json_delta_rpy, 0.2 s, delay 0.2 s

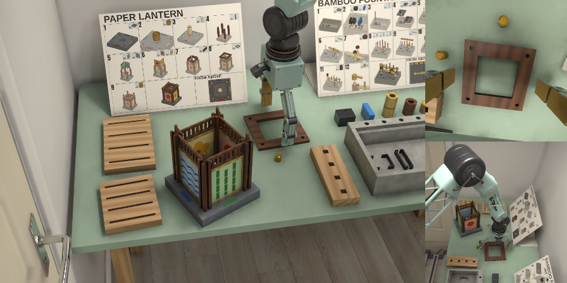R 412 -604 23, 0 0 -100, 9 -100 0, 174. Base. Camera 774 563 1019, -11 -74 -66, -99 16 -1

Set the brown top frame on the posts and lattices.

{"arm": {"position": {"x": 0.0, "y": -0.3, "z": -2.0}}}
